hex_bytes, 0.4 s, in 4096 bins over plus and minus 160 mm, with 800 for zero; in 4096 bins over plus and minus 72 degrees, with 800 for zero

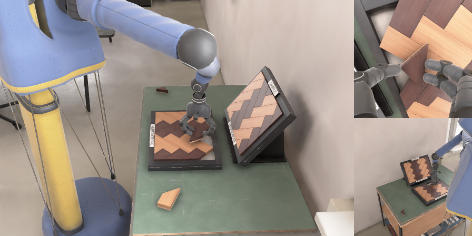R 92 1003 1374, 0 100 1, -96 -1 28, 45, tips 0 -35 159, 15 32 160, -15 33 160. Base. Camera 1094, 0 55 83, 100 0 0

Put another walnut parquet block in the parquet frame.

B644E181B7FD809A2FCDB800800800800800800800800800800800800
